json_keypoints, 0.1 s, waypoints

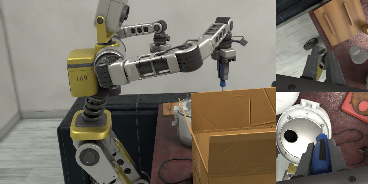R 500 -86 319, 0 4 -100, 33 -94 -3, 24. L 290 391 243, -1 0 -100, 69 -73 0, 15. Base. Camera 128 -1618 817, 1 94 -33, 100 -4 -7
{"right": {"points": [499.6, -90.4, 439.3, 492.6, -65.3, 320.1, 507.0, -106.8, 318.6]}, "left": {"points": [291.1, 390.7, 362.8, 302.1, 378.1, 242.7, 278.3, 403.1, 242.8]}, "base": [0.0, 0.0, 0.000]}

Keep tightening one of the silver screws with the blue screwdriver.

{"right": {"points": [499.6, -90.5, 433.2, 496.5, -76.6, 313.7, 502.9, -95.5, 313.0]}, "left": {"points": [291.2, 390.2, 362.8, 302.2, 377.5, 242.8, 278.5, 402.6, 242.9]}, "base": [-0.1, 0.0, 0.000]}
